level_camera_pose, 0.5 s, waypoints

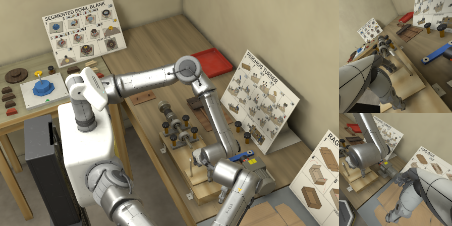R 105 1245 968, -24 97 6, 75 15 65, 89, tips 10 -2 134, 25 103 136, 6 104 135, -12 104 131. L 26 1421 1228, 0 100 1, 39 1 -92, 94, tips 10 3 134, 26 -108 136, 7 -108 136, -11 -46 61. Base. Camera 1492, -6 66 74, 100 9 0
R526811492476597506575515565089t500500500i500500500m500500500r500500500 L506855557500600501539501408094t500500500i500500500m500500500r500500500 B500500500

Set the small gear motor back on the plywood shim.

R526811492476597506575514565089t500499500 L506823557500600501539501408103t499506499i500498500m500497500r500502510
